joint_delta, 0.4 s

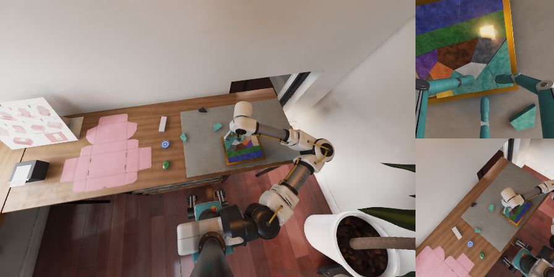R joints 105 60 -80 129 101 -100 20, 504 -232 913, 1 0 -100, 65 76 0, 40, tips 0 -26 199, 23 14 199, -23 13 199. Torso joints 227. Base. Camera 176 -18 1725, 40 -6 -92, -17 -99 0

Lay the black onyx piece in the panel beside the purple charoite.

R505499504498508494501501t500499500i500500500m500500500 B500500500
